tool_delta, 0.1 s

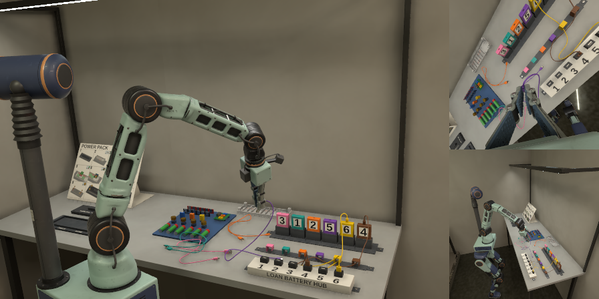R 83 567 1410, 6 92 38, 48 31 -82, 6. Base. Camera 1644, -2 26 97, 100 6 0

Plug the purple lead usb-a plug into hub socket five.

R526542524481505517494 B500500500
